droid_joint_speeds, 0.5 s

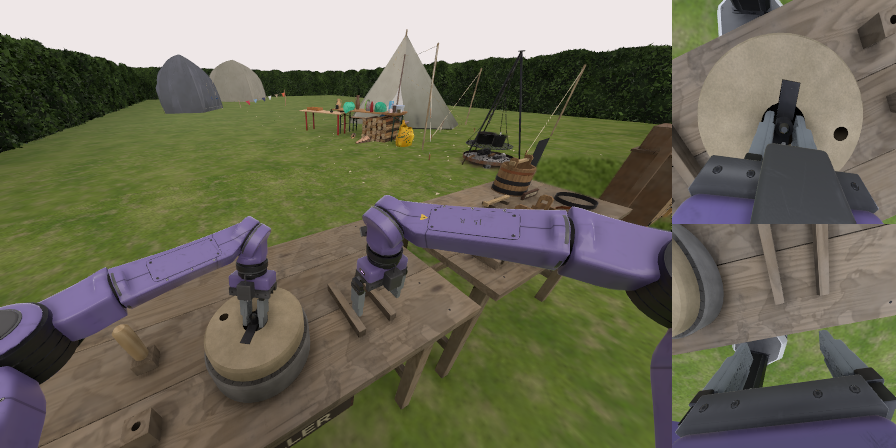R joints 130 32 61 101 93 95 3, 478 -109 194, 1 0 -100, 43 -90 0, 94. L joints 99 39 83 89 62 130 -5, 486 182 124, -32 5 -95, 15 99 0, 29. Torso joints 674. Base. Camera 139 -3 612, 85 -3 -53, -4 -100 0

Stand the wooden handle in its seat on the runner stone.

[0.00, 0.00, 0.00, 0.00, 0.00, 0.00, 0.00, 0.00, 0.19, 0.03, 0.01, 0.03, 0.02, 0.12, -0.07, 0.69, 0.000, 0.000, 0.000, 0.000]
